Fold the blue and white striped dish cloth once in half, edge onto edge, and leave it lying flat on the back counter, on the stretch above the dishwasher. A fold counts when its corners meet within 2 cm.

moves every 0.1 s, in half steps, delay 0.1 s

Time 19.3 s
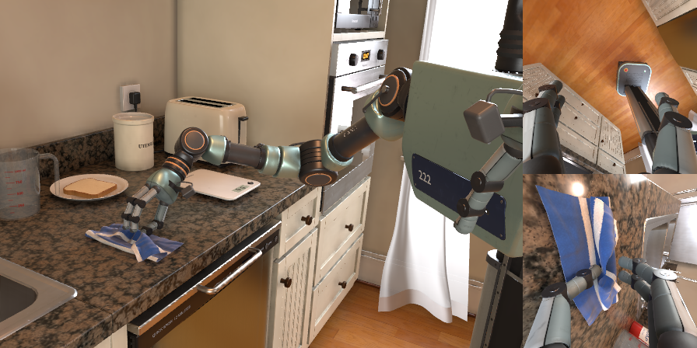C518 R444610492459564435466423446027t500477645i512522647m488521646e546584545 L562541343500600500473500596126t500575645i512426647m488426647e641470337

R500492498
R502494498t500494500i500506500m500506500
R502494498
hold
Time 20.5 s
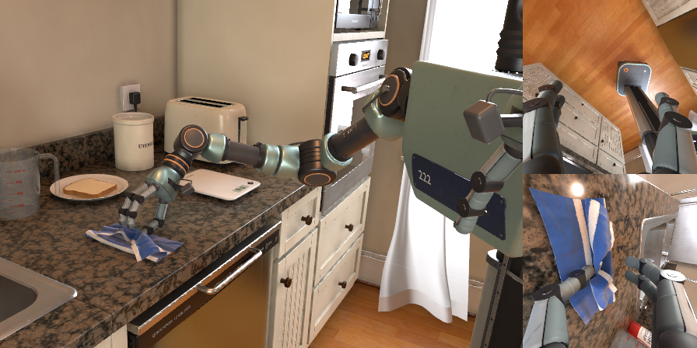C518 R444609491459564435466423446044t500469645i512529647m488530646e545584544 L562541343500600500473500596126t500575645i512426647m488426647e640470337

hold
R502490502502500500500
R504484504504500498500
R504480504510498495500
R502480502519498489500
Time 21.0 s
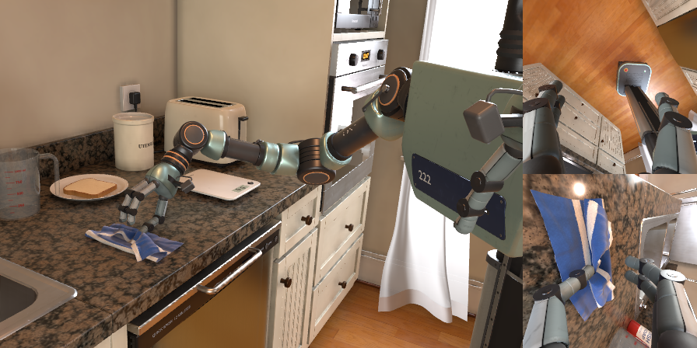C518 R444607492461567437464426443044t500469645i512529647m488530646e544583544 L562541343500600500473500596126t500575645i512426647m488426647e640470337

R498480500525498485500
R496482498529498483500
R496484496529496483500
R494486496529496483500
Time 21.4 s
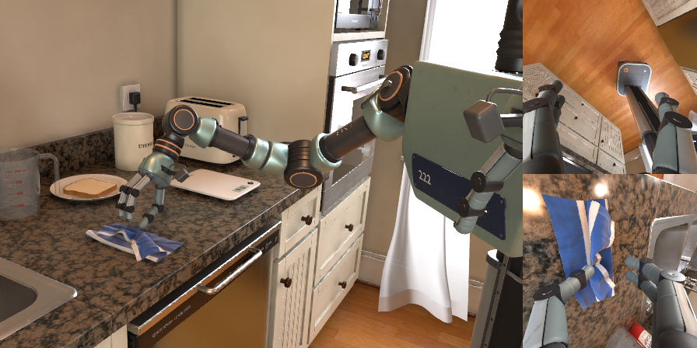C518 R443604492470582451458443429044t500469645i512529647m488530646e534583535 L562541343500600500473500596126t500575645i512426647m488426647e640470337

R494488496529498483500
R492490494529498483500
R490490491531496486500
R489492489531496488500
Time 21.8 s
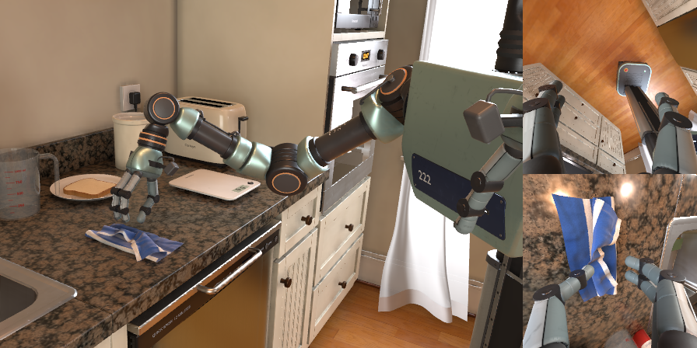C518 R441602491482594470455465418044t500469645i512529647m488530646e523581519 L562541343500600500473500596126t500575645i512426647m488426647e641470337

R489494487530498492500
R491496488528498495500
R494496492520498497500
R496498496512500497500
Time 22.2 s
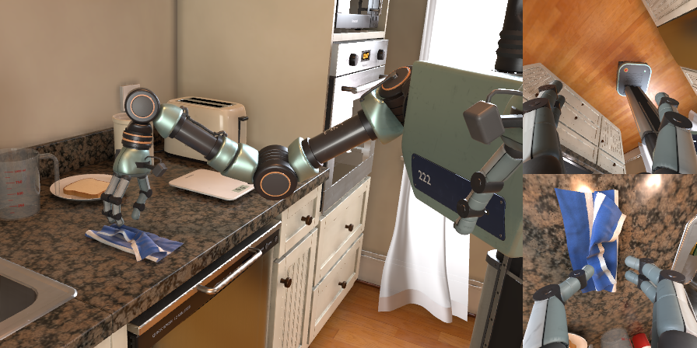C518 R439602489487598488455483412044t500469645i512529647m488530646e517579507 L562541342500600500473500596126t500575645i512426647m488426647e641470337

R498498498
hold
R502498502
hold
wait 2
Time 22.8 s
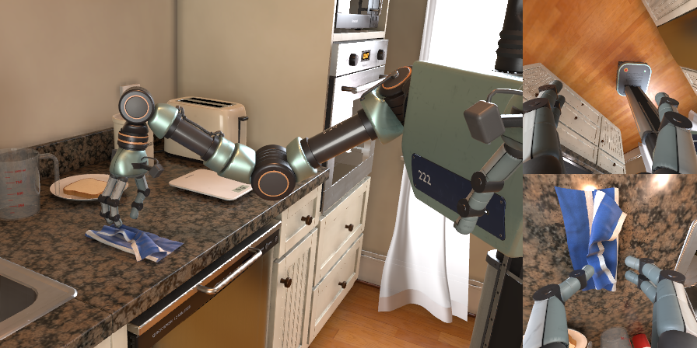C518 R439602489488599490455486412044t500469645i512529647m488530646e516578505 L562541342500600500473500596126t500575645i512426647m488426647e641470337

hold
R500500502
hold
R502498502
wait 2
L504496500
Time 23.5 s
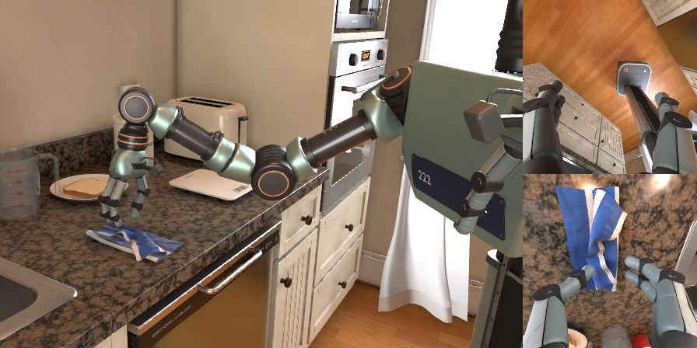C518 R438602489488599490455486412044t500469645i512529647m488530646e516578505 L562541342500600500473500596126t500575645i512426647m488426647e641470337

Re500494498 L504490500e498492500
R502500500e504488498 L502482500e496482500
Re506484498 L502474500e496472500
Re508480498 L502470502e496468500
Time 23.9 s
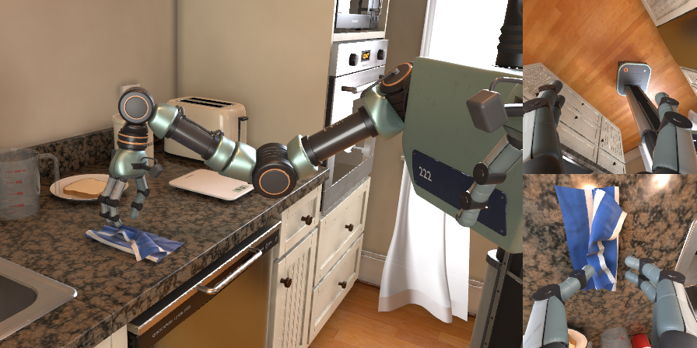C518 R438602489488599490455486412044t500469645i512529647m488530646e517576505 L562537342500600500473500596126t500575645i512426647m488426647e641467337

Re508476498 L502464502e496462500
Re510474499 L504462500e496460500
Re508474498 L504462500e496462500
R502498502e508474498 L502462500e496462500
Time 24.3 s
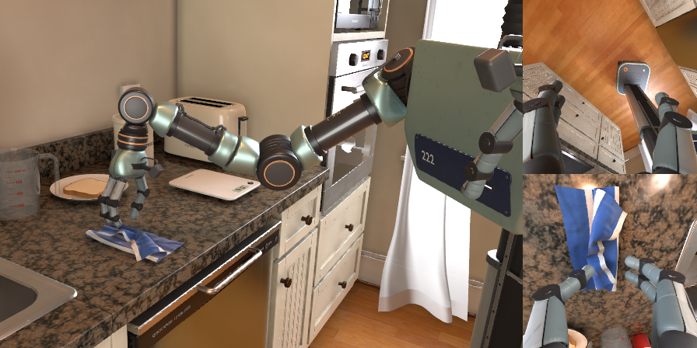C518 R438602489488599490455486412044t500469645i512529647m488530646e519571505 L562529342500600500473500596126t500575645i512426647m488426647e641459337

Re506476498 L502466502e496464500
R502496500e506478498 L502472502e496470500
Re504484498 L504478500e496478500
L502486500e498486500
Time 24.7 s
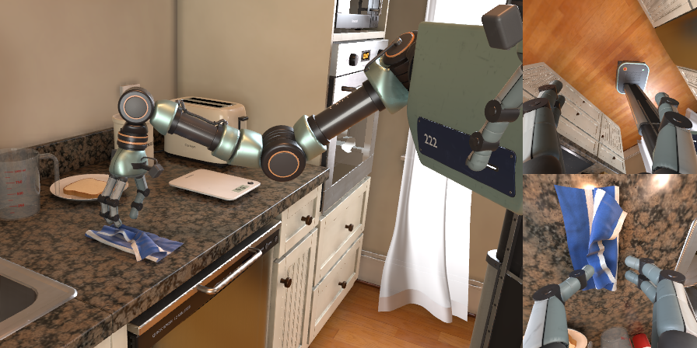C518 R438602489488599490455486412044t500469645i512529647m488530646e521567505 L562524343500600500473500596126t500575645i512426647m488426647e641453336

L502492500
hold
hold
hold
R506496498t500505500i500494500m500494500
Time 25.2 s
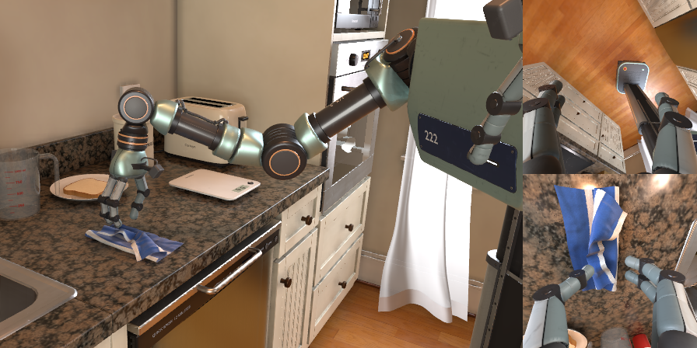C518 R438602489488599490455486412044t500469645i512529647m488530646e521566505 L562523342500600500473500596126t500575645i512426647m488426647e641452337

R512496493500502498500t500511500i500488500m500488500
R523498485502506496500t500511500
R531498480504508496500t500502500i500498500m500498500
R537498474504510496500t500506499i500495499m500496499
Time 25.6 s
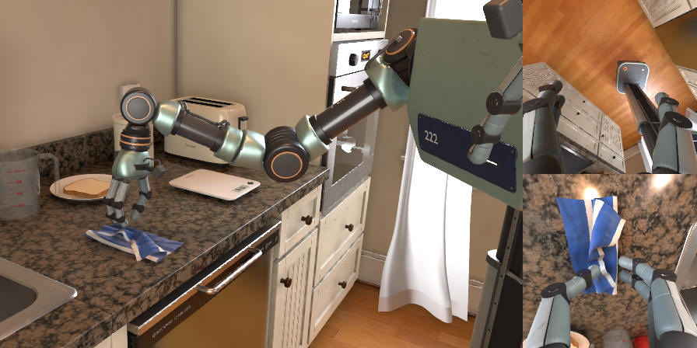C518 R442602486490599492451488413024t500479645i512520647m488520647e523569504 L562523342500600500473500596126t500575645i512426647m488426647e641452337

R539500472504514494500t500501500i500499500m500499500
R537506474504516492500t500504499i500496499m500496499
R533512476505518490500t500501500i500499500m500499500
R527520481507520490500t500502500i500498500m500499500
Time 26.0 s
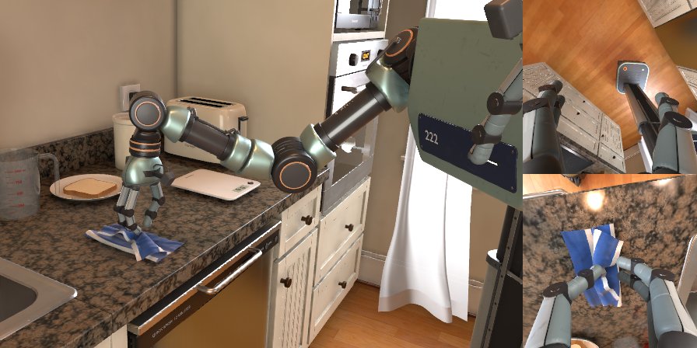C518 R450603480494600497441494419019t500482645i512517646m488517646e526573499 L562523342500600500473500596126t500575645i512426647m488426647e641452337

R523526485507520490500t500500501i500500501m500500501
R514532491504514492500t500501500i500498500m500499500
R508536496t500500501i500501500
R504528500
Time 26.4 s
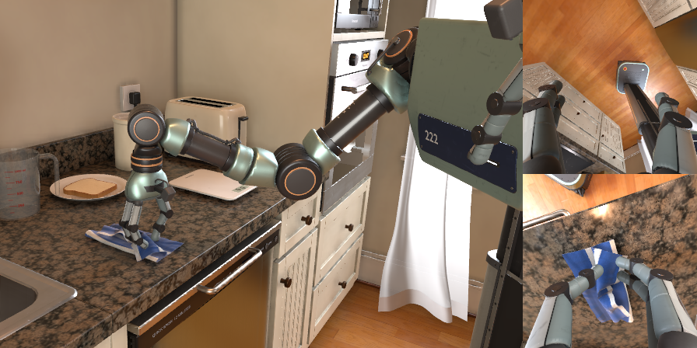C518 R453610478500600500433500426017t500482645i512516647m488517646e528574495 L562523342500600500473500596126t500575645i512426647m488426647e641452337

R502518502i500501500
R504508504
R508502506
R513498513
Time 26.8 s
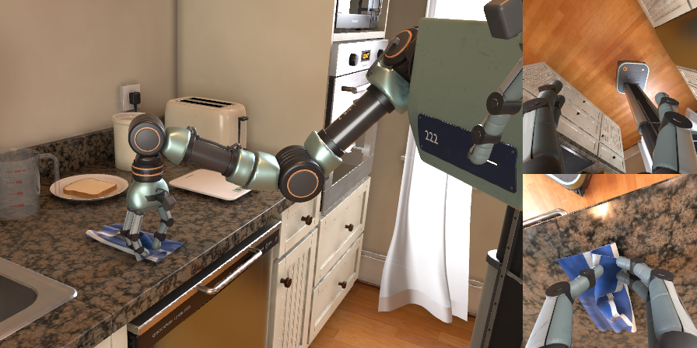C518 R454613478499600500433500426018t500482646i512517647m488517646e529575496 L562523342500600500473500596126t500575645i512426647m488426647e641452337

R517498517500500498500
R517498519
R517500521
R517500519
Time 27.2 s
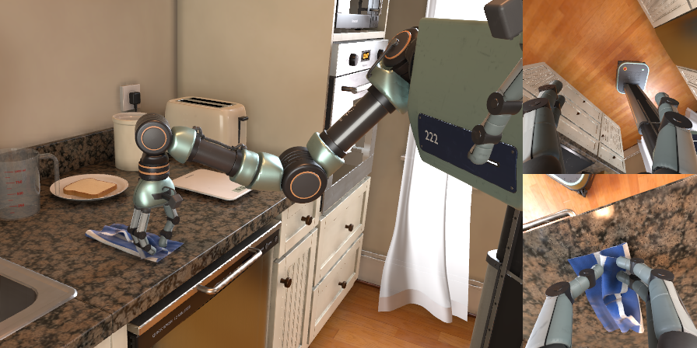C518 R457613482500600500433500426018t500482646i512517647m488517646e532577499 L562523342500600500473500596126t500575645i512426647m488426647e641452337

R517498519
R519498519
R517498517
R513498515
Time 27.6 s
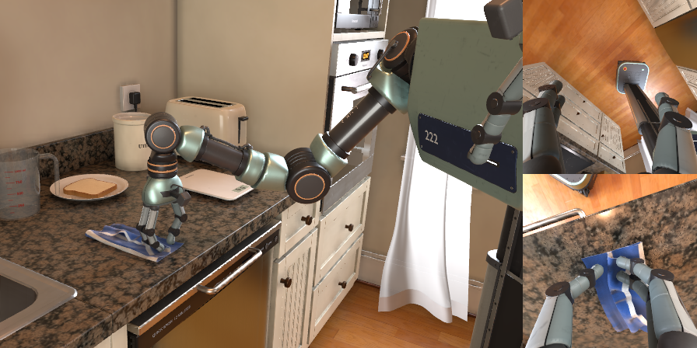C518 R461613486500600500433501426018t500482646i512517647m488517646e534579504 L562523342500600500473500596126t500575645i512426647m488426647e641452337

R509498510
hold
hold
hold
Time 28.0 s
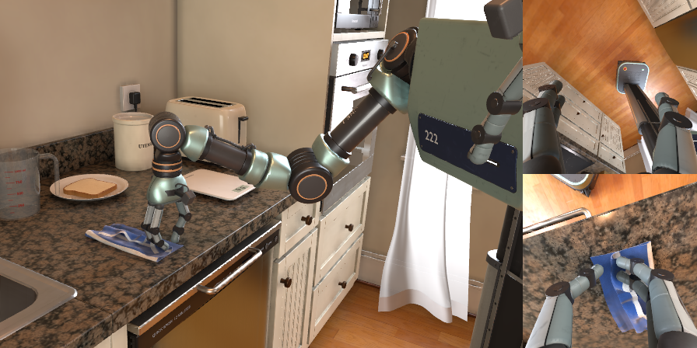C518 R462613487500600500433500426018t500482646i512517647m488517646e535579505 L562523342500600500473500596126t500575645i512426647m488426647e641452337

R506498504500500502500
R509498510
R515498517500500504500
R521496521500500504500
R523496523500500504500
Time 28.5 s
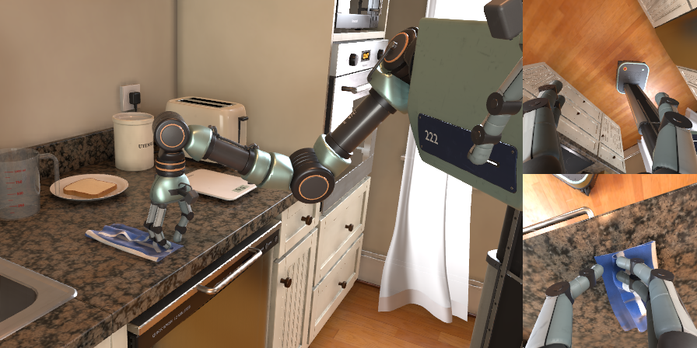C518 R464613490498600500433499426018t500482646i512517647m488517646e539581509 L562523342500600500473500596126t500575645i512426647m488426647e641452337

R521496523500500504500
R521494523500500504500
R523492523500500504500
R523488521500500504500
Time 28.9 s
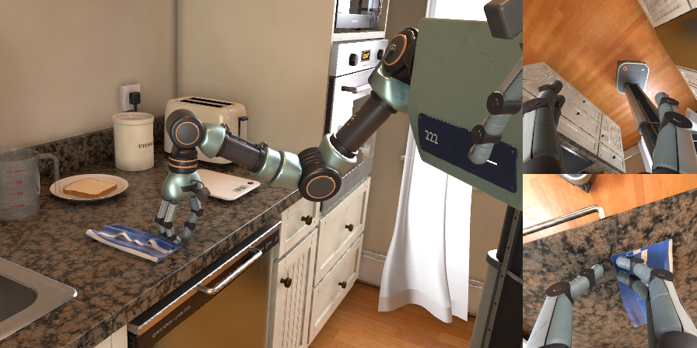C518 R468612494495600500433497426018t500482646i512517647m488517646e543581517 L562523342500600500473500596126t500575645i512426647m488426647e641452337

R521482519500500506500
R515478517500500508500
R513474513500500508500
R510472507500500506500
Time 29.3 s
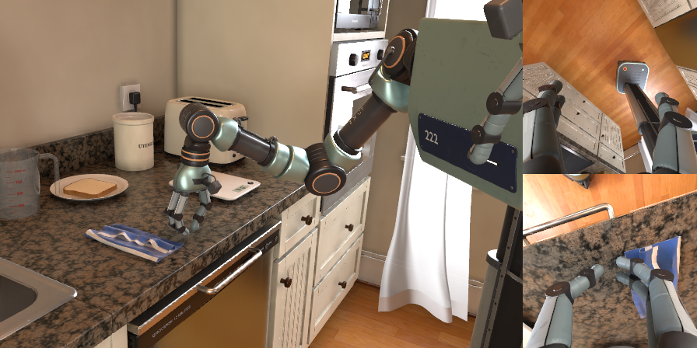C518 R472609498490600500433493426018t500482646i512517647m488517646e547580525 L562523342500600500473500596126t500575645i512426647m488426647e641452337

R506470504502500506500
R504476504
R504484502
R502490500
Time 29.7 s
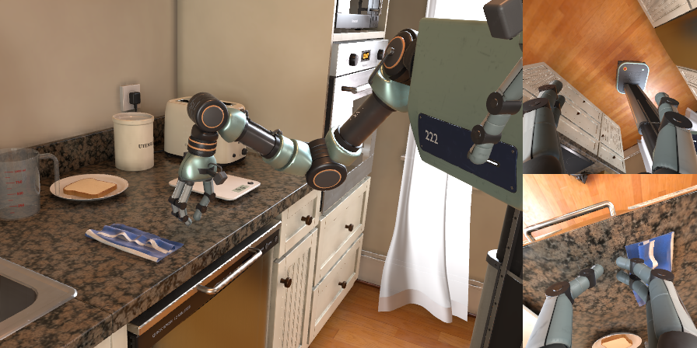C518 R473604499487599501434492426018t500482646i512517647m488517646e546579527 L562523342500600500473500596126t500575645i512426647m488426647e640452337

hold
hold
hold
R498498496500502502500t500492499i500508500m500508500
R494498492500502504500t500483499i500516500m500517500
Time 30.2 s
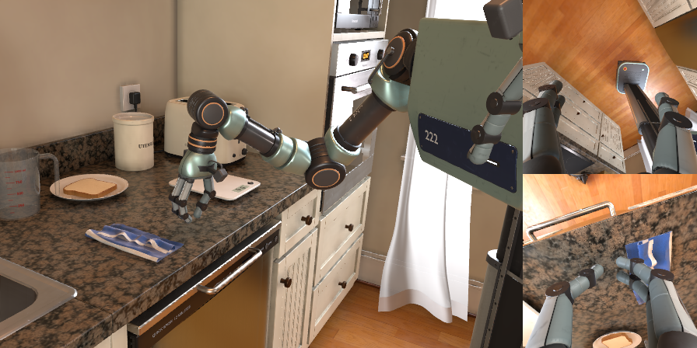C518 R473603499487599501434492426018t500482646i512517647m488517646e546579527 L562523342500600500473500596126t500575645i512426647m488426647e641452337

R489498483498504508500t500483500i500517500m500517501
R483496477497508510500m500512500
R479496471498512508500
R476498467498514504500
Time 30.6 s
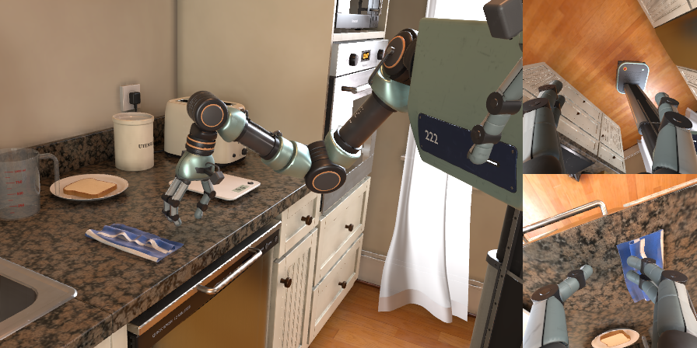C518 R469603495481598500431487429053t500464646i512534647m488534647e545581520 L562523343500600500473500596126t500575645i512426647m488426647e641452337

R474500469496514498500m500501500
R475502471496516496500
R479506475496520496500
R483510479494520494500
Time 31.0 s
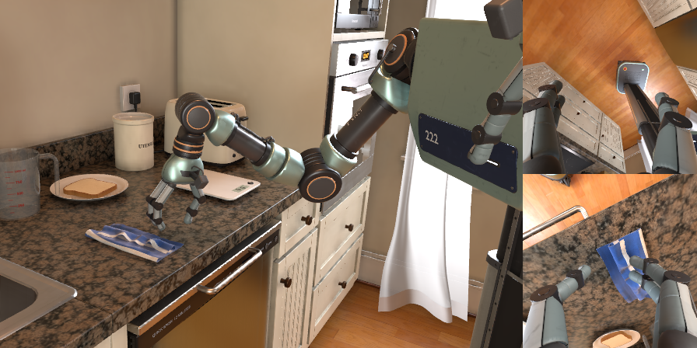C518 R463603488483599500423487438055t500464646i512535647m488536646e540582510 L562523342500600500473500596126t500575645i512426647m488426647e641452337

R487520483497514490500
R491528488499508488500
R494532494501504488500
R496532498501502488500
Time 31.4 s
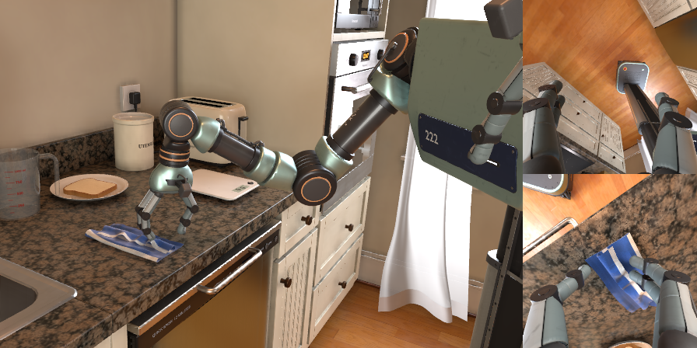C518 R461608485491600499416492446055t500464646i512535647m488536646e536580504 L562523342500600500473500596126t500575645i512426647m488426647e641452337

R500524500500500492500
R502514502500500494500
R504506506500500494500
R506500508500500494500
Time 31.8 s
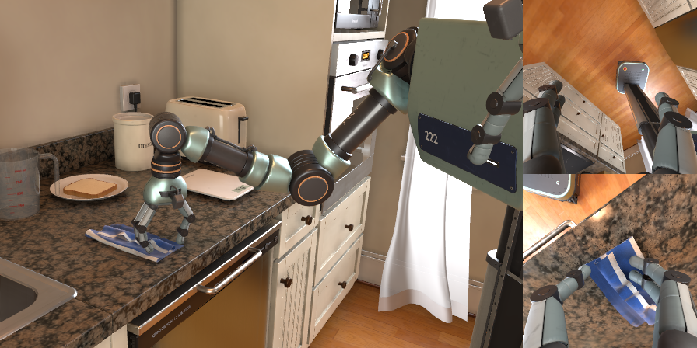C518 R460613484498600500416498446055t500464646i512535647m488536646e535579503 L562523342500600500473500596126t500575645i512426647m488426647e641452337

R509498516
R515498523500500500500
R519498525500500502500
R519498525500500504500
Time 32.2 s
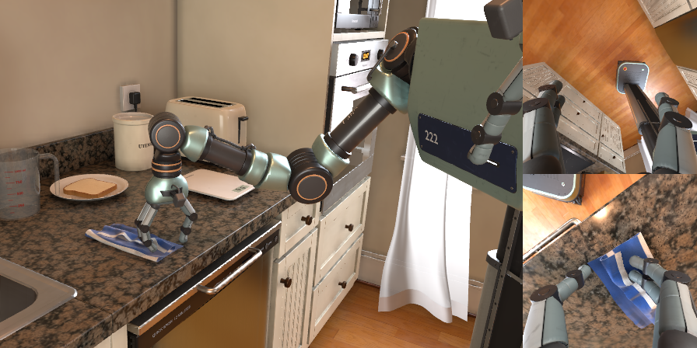C518 R463613488499600500416500446055t500464646i512535647m488536646e537580507 L562523342500600500473500596126t500575645i512426647m488426647e641452337

R521498521500500504500
R523498517
R525498517
R525498519
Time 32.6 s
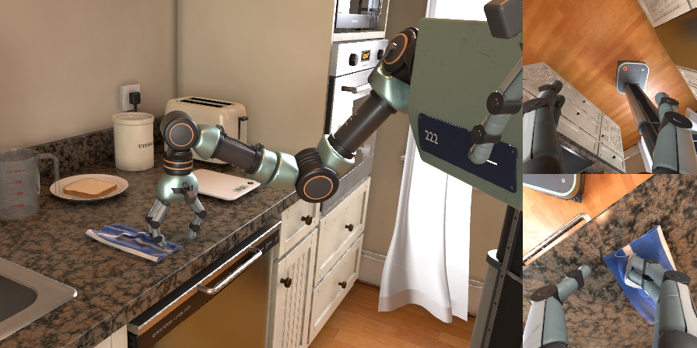C518 R467613492497600500416498446055t500464646i512535647m488536646e541581513 L562523342500600500473500596126t500575645i512426647m488426647e641452337

R523498519500500502500
R523496519
R523494519500500502500
R523492519500500504500
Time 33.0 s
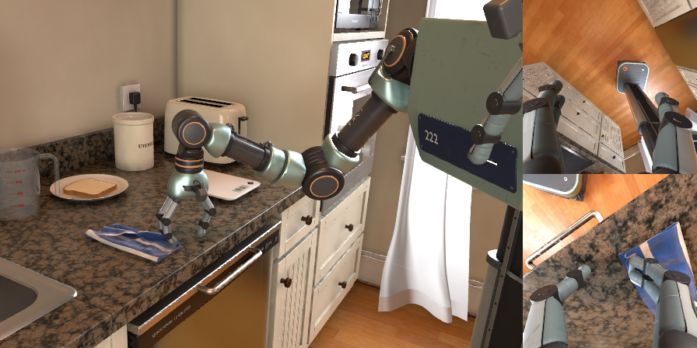C518 R472613496496600500416497446055t500464646i512535647m488536646e545581520 L562523342500600500473500596126t500575645i512426647m488426647e641452337

R519488517500500504500
R513480517500500504500
R509476512502500506500
R508474508502500508500
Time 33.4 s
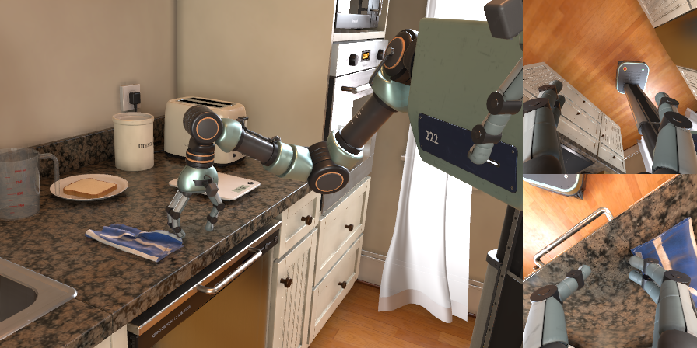C518 R475610500493600500416494446055t500464646i512535647m488536646e548580527 L562523342500600500473500596126t500575645i512426647m488426647e640452337

R506472506500500506500
R504472504500500504500
R502476504
R502484502
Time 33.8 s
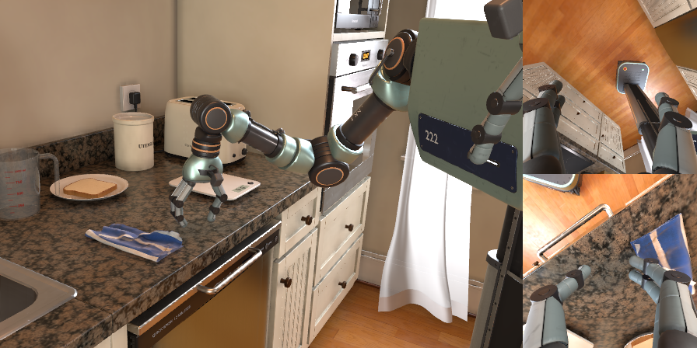C518 R475604501488599501416491446055t500464646i512535647m488536646e548578531 L562523342500600500473500596126t500575645i512426647m488426647e640452337

hold
hold
hold
R496498500500496502500
R486496497500492502500
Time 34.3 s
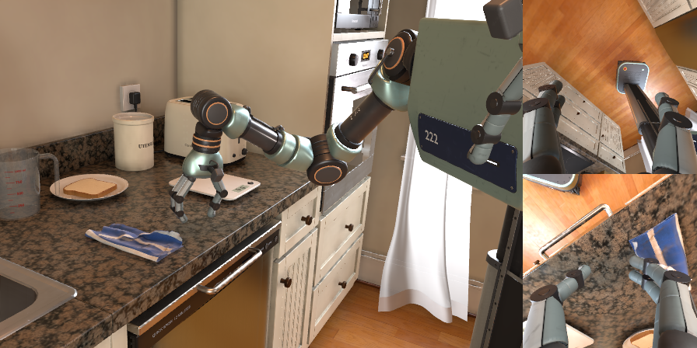C518 R475603501489599501416491446055t500464646i512535647m488536646e548578531 L562523342500600500473500596126t500575645i512426647m488426647e640452337

R474496495500486500500
R462496494502478498500
R456496492502472498500
R454494492502470500500
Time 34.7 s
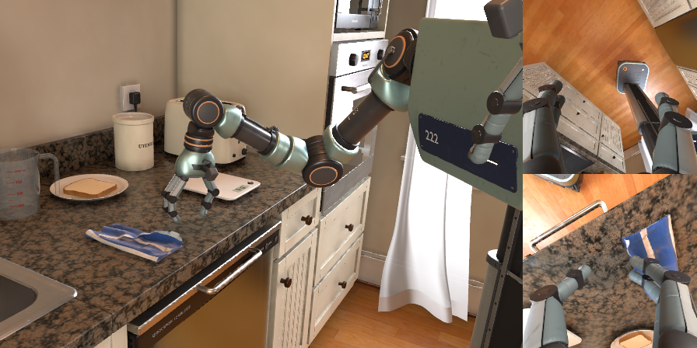C518 R468603500489599500424491435055t500464646i512535647m488536646e542578524 L562523342500600500473500596126t500575645i512426647m488426647e640452337

R456494492502470498500
R458496492502468498500
R460496494502468498500
R464498494502468498500
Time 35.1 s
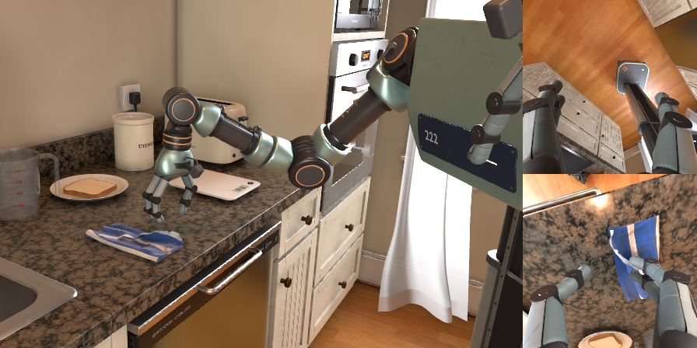C518 R459602498491600499441493419055t500464646i512535647m488536646e534575517 L562523342500600500473500596126t500575645i512426647m488426647e641452337

R466498494502468496500
R470498494502470496500
R472498497502470496500
R476500497502470496500
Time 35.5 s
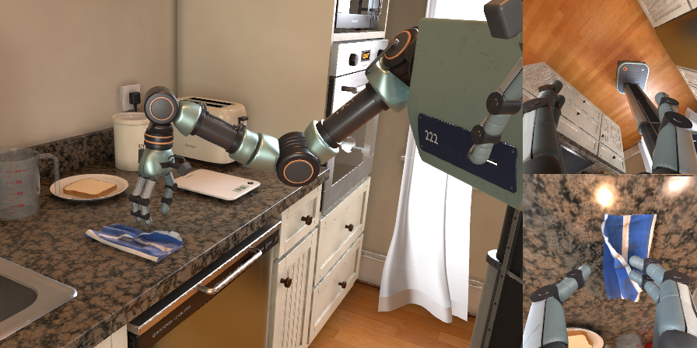C518 R451602497494600498461496408055t500464646i512535647m488536646e527571511 L562523342500600500473500596126t500575645i512426647m488426647e641452337

R478500497502470498500
R480500497502470498500
R484502497502468498500
R484502497500468498500
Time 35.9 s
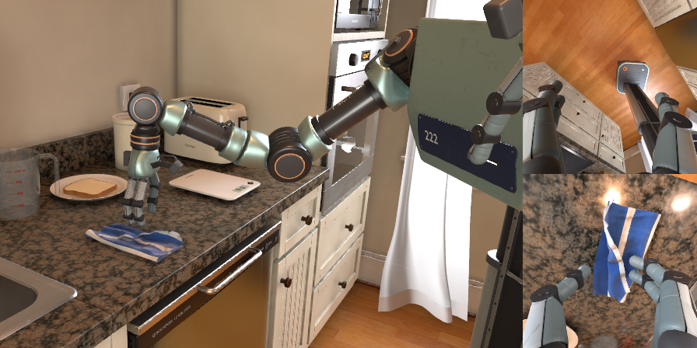C518 R446603496497600499483499401055t500464646i512535647m488536646e523568507 L562523342500600500473500596126t500575645i512426647m488426647e641452337

R486502497502470498500
R488504497502470498500
R486508497502472498500
R484516497502478498500
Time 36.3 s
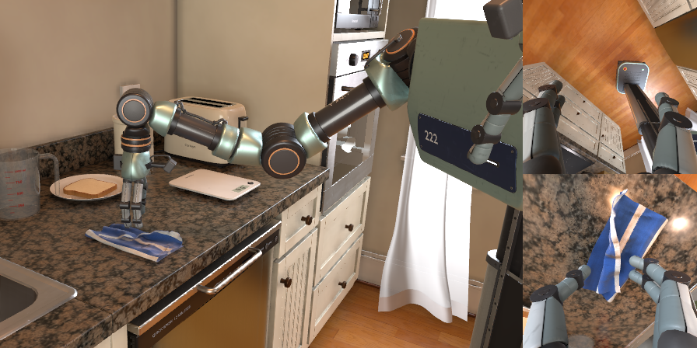C518 R443604495499600500507500400055t500464646i512535647m488536646e520565504 L562523342500600500473500596126t500575645i512426647m488426647e641452337

R486530497500488498500
R490540499
R496534502
R502520502
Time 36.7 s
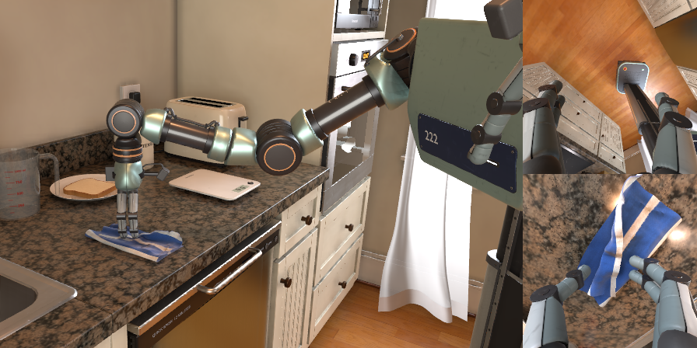C518 R440611495501600500515500401055t500464646i512535647m488536646e518563502 L562523342500600500473500596126t500575645i512426647m488426647e641452337

R504508504
R501500510
R501498518
R501498524
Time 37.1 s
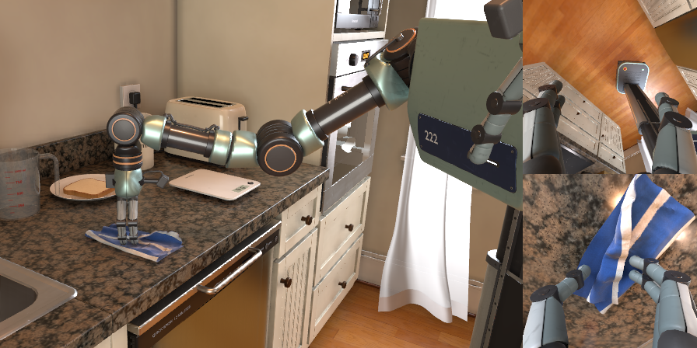C518 R440613496500600500515500401055t500464646i512535647m488536646e519564504 L562523342500600500473500596126t500575645i512426647m488426647e641452337

R499498526
R497498526
R493498524
R491498524
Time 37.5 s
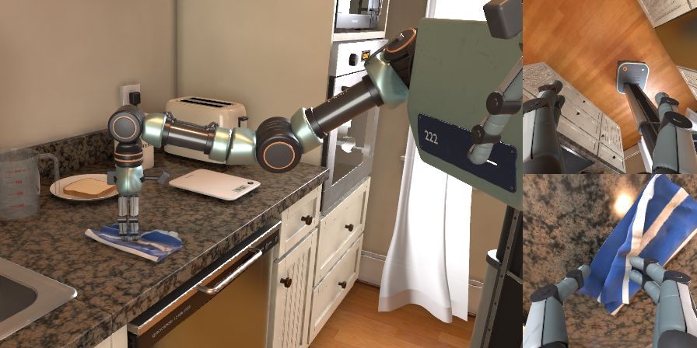C518 R439614501500600500514500401055t500464646i512535647m488536646e518562506 L562523343500600500473500596126t500575645i512426647m488426647e641452337

R491496524
R491496524
R491496524
R491498524
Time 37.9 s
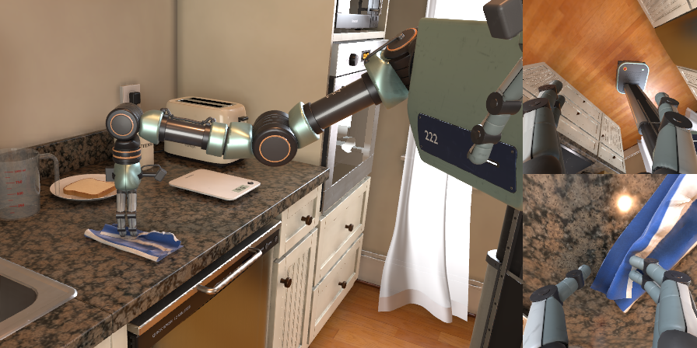C518 R436613506500600500514500401055t500464646i512535647m488536646e515558508 L562523342500600500473500596126t500575645i512426647m488426647e641452337

R493498518
R495498510
R500498506
hold
